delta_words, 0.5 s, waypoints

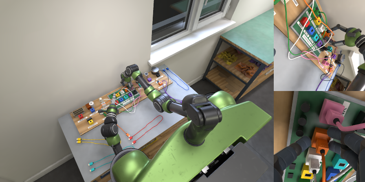R -105 1134 904, 2 99 -13, 83 -8 -54, 24, tips 0 -21 146, 12 20 146, -12 20 146. L -176 967 618, -8 62 78, 14 -77 63, 126, tips 0 76 145, 12 -74 147, -12 -74 146. Base. Camera 1995, -1 79 61, 100 2 0

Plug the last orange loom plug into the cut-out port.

R right 2 up 4 near 4 open 1t500500500i500501500m500499500 L right 0 close 1t500500500i500500500m500500500 B500500500
